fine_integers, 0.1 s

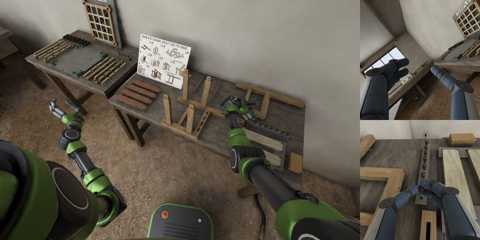R 709 -363 875, -12 -77 -62, -99 16 0, 3, tips 0 -11 145, 12 8 146, -12 11 147. L 529 684 1045, 62 73 30, 65 -26 -71, 45, tips 0 32 146, 12 -30 146, -12 -31 146. Base. Head 8 55. Camera 105 11 1630, 56 8 -82, 14 -99 0
70902,-36308,87487,15291,-17932,7377,333,0,-1059,14506,1151,830,14613,-1152,1139,14671,52885,68384,104457,-13711,-178,-12239,4524,0,3179,14573,1151,-3033,14622,-1152,-3076,14633,0,0,0,1390,9614

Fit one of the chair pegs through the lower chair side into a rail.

70568,-34365,88570,15092,-18632,7300,0,0,-359,14206,1152,495,14471,-1152,364,14410,52884,68382,104466,-13714,-179,-12238,4510,0,3175,14577,1152,-3017,14650,-1152,-3065,14640,-2,-15,-2,1387,9614
